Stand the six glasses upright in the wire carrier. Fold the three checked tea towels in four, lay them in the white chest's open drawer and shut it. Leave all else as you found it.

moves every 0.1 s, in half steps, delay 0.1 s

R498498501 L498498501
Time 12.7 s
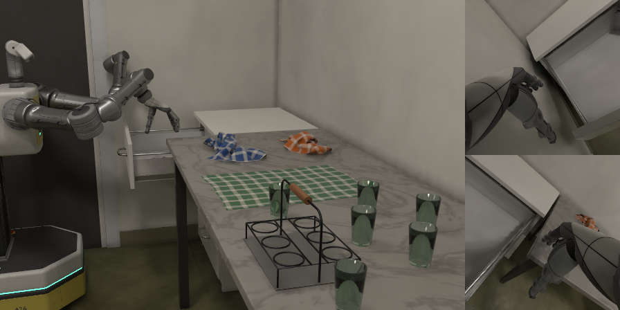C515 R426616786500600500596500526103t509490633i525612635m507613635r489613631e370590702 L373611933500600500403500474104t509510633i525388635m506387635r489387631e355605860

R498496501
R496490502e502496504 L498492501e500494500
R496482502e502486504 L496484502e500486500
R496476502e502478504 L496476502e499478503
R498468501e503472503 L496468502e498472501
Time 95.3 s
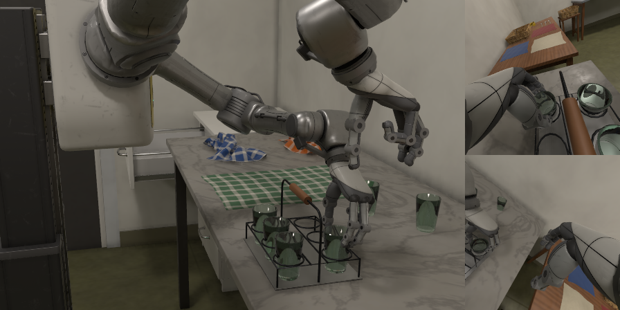C515 R559552444500600501596500528078t511504634i525599636m507598635r489543571e496474363 L555606491478597488452500587049t513482634i526417635m507417635r489453560e506561593

L499504503t500483497
L496496502t500483497
L496496502t500483497
Lt500483497
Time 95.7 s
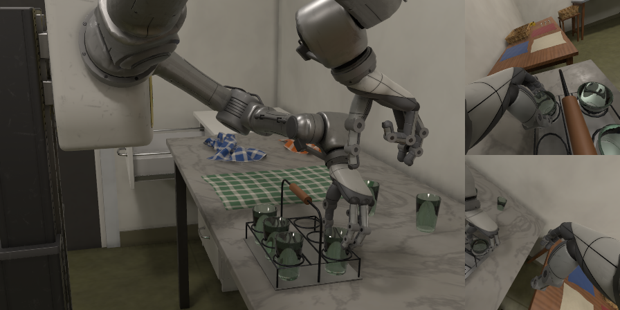C515 R559552444500600501596500528078t511504634i525599636m507598635r489543571e496474363 L555607491478597488452500587049t513482634i526417635m507417635r489453560e505561593

Lt500483497
Lt500483497
Lt500483497
L498498501t500489499i500505500m500506499
Lt500497500i500501500m500502500
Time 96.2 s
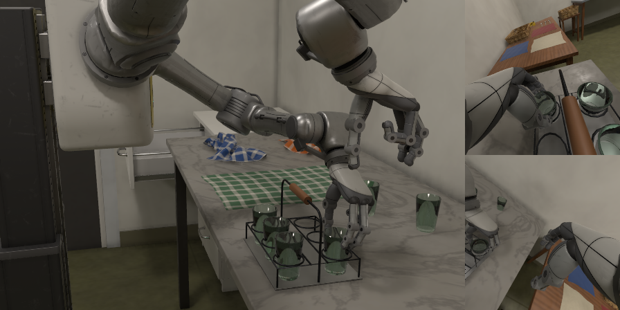C515 R559552444500600501596500528078t511504634i525599636m507598635r489543571e496474363 L555607491478597488451500587049t513482634i526417635m507417635r489453560e505561593

Lt500501500i500499500m500499500
hold
Lt500501500i500499500m500499500
Li500499500m500499500
Lt499503500i500496500m500496500
Lt499505500i499494500m500494500r500502504
Lt499504500i499496500r500501505
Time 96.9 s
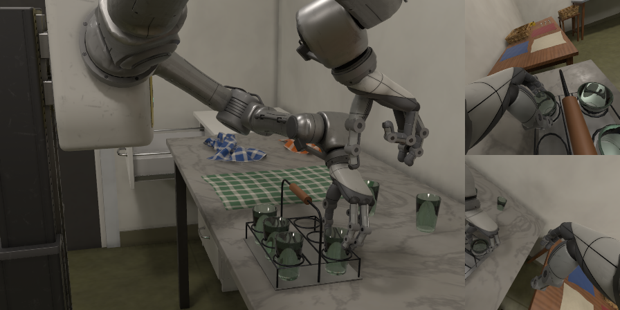C515 R559552444500600501596500528078t511504634i525599636m507598635r489543571e496474363 L555607491478597488451500587054t513485634i526414635m507414636r489453560e505561593

Li500498500m500498500r500501506
L499488503r500501506
L499460503
L499434503r500502504
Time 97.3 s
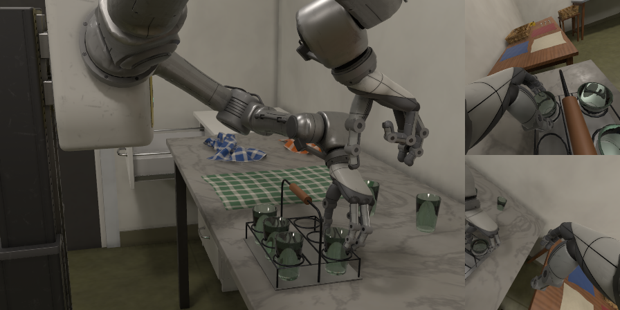C515 R559552444500600501596500528078t511504634i525599636m507598635r489543571e496474363 L555606491478597488451500587063t512489634i526410635m507410636r489455567e506561593

L504424505r500501502
L509432505
L506460504
L501486502
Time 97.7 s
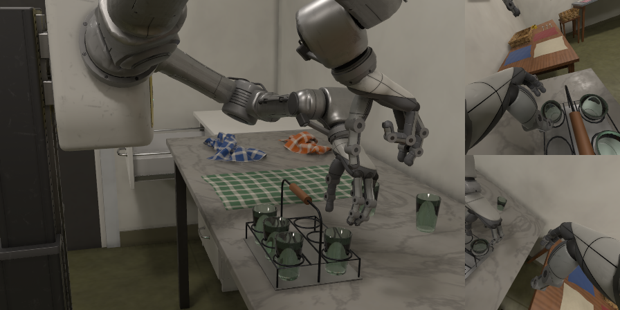C515 R559552444500600501596500528078t511504634i525599636m507598635r489543571e496474363 L556592492478597488451500587063t512489634i526410635m507410636r489457571e509554595

hold
hold
L518490512i500499500m500499500
L542482526t500501500i500498500m500498500
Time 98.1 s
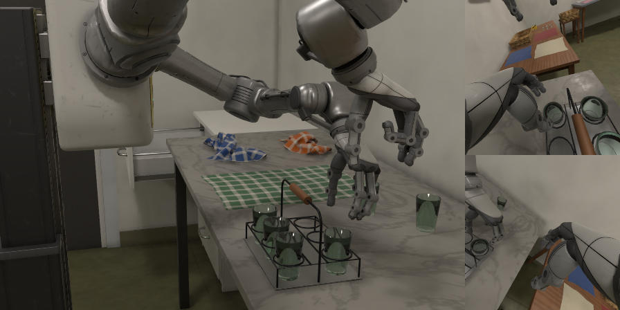C515 R559552444500600501596500528078t511504634i525599636m507598635r489543571e496474363 L557591492477597488452500587063t512489634i526410635m507410636r489457571e510553595

L562476538t500502500i500497500m500497500
L575474546i500498500m500499500
L572476549500490500500t500503500i500498500m500498500
L563482549499480498500t500502500
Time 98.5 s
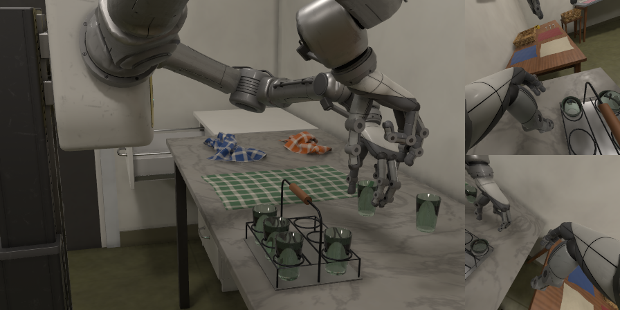C515 R559552444500600501596500528078t511504634i525599636m507598635r489543571e496474363 L571586500477597487451500587067t512490634i526408635m507407636r489457571e513547595

L551492548501472497500t500502500i500498500
L542496547501468497500m500498500
L539498544500466500500t500501500
L538500542500466500500t500501500i500499500
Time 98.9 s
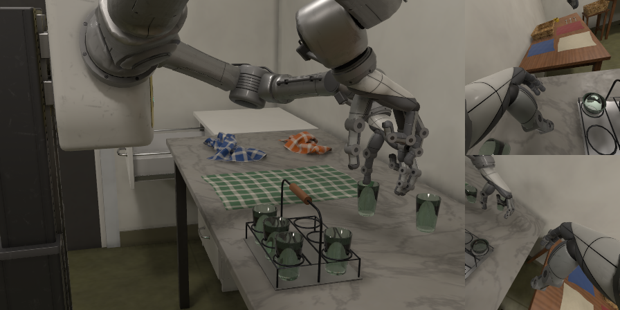C515 R559552444500600501596500528078t511504634i525599636m507598635r489543571e496474363 L581585509480597484436500577070t512492634i526406635m507406636r489457571e513545598

L539502544500464500500t500501500
L539500544499466498500t500502500i500499500m499499500
L539498544499466498500
L539500544501466497500i500499500
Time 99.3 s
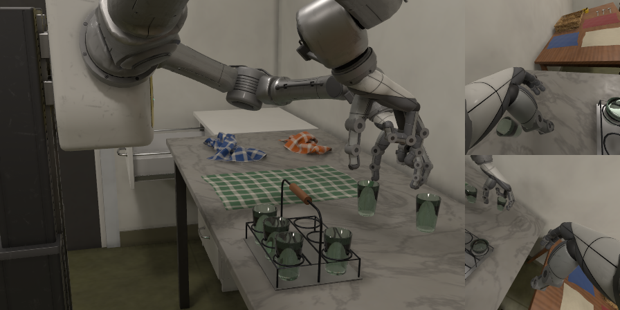C515 R559552444500600501596500528078t511504634i525599636m507598635r489543571e496474363 L590585518485597479419500558072t511493634i526405635m507405636r489457571e511547601

L538500542502464499500
L536500543500464500500t500501500i500498500m500499500
L538500542499466498500
L539500544499466498500t500501500m500498500
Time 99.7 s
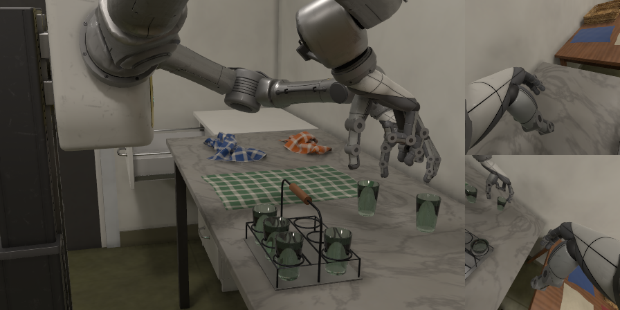C515 R559552444500600501596500528078t511504634i525599636m507598635r489543571e496474363 L599585527491597476406500535074t511494634i526404635m506404636r489457571e510548602

L539500544500466500500
L541502545502468499500
L554510549502478499500e514486483
L563522553501490497500e522478480
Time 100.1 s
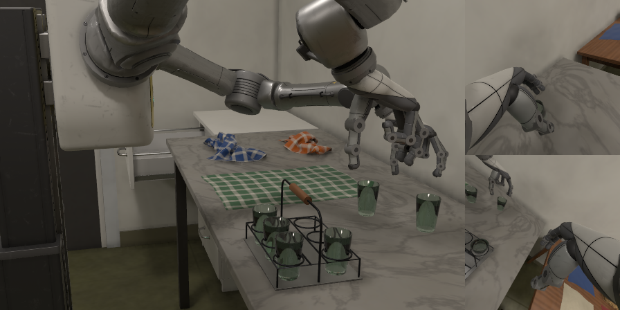C515 R559552444500600501596500528078t511504634i525599636m507598635r489543571e496474363 L610586537497597474400500509077t511495634i526403635m506402636r489457571e510549600

L552540545
L534556529
L515556513
L502548506i500501500m500501500
